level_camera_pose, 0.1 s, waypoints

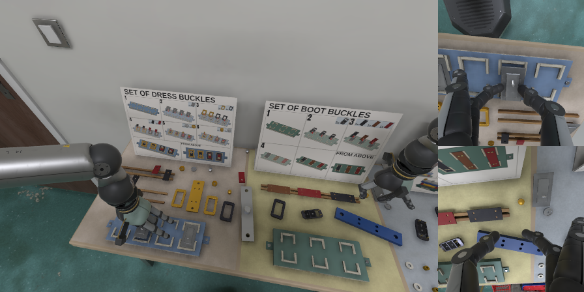R 514 638 333, 0 100 0, 98 0 -18, 38, tips 0 -29 145, 23 101 130, 0 27 147, -23 103 129. L -242 665 252, -1 100 1, -99 -1 15, 23, tips 0 21 145, 23 -84 143, 0 -20 147, -23 -84 143. Base. Head -3 49. Camera 715, 0 75 66, 100 0 0
R629659333500600500598500482038t500500500i500500500m500500500r500500500 L440666313499600501401499515023t500500500i500500500m500500500r500500500 B500500500 E500500

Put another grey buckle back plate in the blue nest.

R647661344499600500599501485039t500500501i500502499m500501500 L439666313499600501401499515008t500490496i500495497m500517494r500495497 E503499
